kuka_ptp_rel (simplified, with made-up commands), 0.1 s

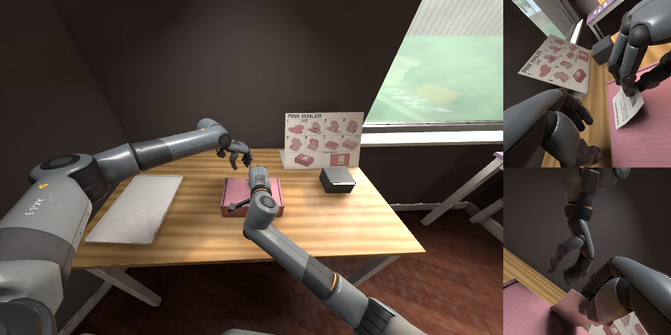R joints 22 13 -51 99 -42 -57 67, 603 48 960, 64 7 -76, 76 9 65, 0, tips 17 41 123, 24 53 124, 6 54 124, -13 49 120. L joints 70 53 -69 85 90 -47 -14, 686 116 954, 6 3 -100, -56 83 -1, 35, tips 17 -21 124, 26 -73 125, 6 -73 125, -15 -73 121. Torso joints 665. Base. Head 6 41. Camera 134 9 1428, 75 8 -66, 11 -99 0

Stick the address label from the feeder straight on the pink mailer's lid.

R: PTP_REL {A1 -0.91, A2 0.54, A3 -0.65, A4 0.18, A5 -1.08, A6 0.22, A7 1.13}
L: GRIP(34.4)
